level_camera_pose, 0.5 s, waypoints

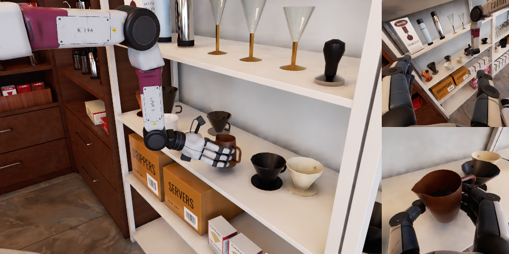R 95 467 891, 90 37 22, 24 -2 -97, 59, tips 0 -43 145, 23 33 147, 0 34 147, -23 36 146. L -684 131 1024, 99 8 13, 9 41 -91, 126, tips 0 76 145, 23 -74 147, 0 -74 147, -23 -74 147. Camera 535, -1 39 92, 100 2 0
R524617473590537522524498403059t500500500i500500500m500500500r500500500 L329533506599508513509541409126t500500500i500500500m500500500r500500500

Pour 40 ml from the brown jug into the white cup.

R518599480594531517523485404045t500526495i500487498m500486498r500487498
